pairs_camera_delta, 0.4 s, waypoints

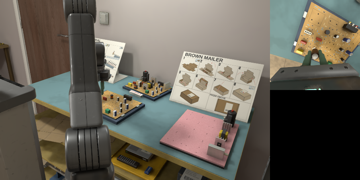R -189 11 1139, -3 91 40, 99 7 -10, 24. Base. Camera 568, 3 -91 -41

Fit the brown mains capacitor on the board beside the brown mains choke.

position x=-1 y=+23 z=+12 grip=-6 | base forward=+0 left=+0 turn_left=+0.0
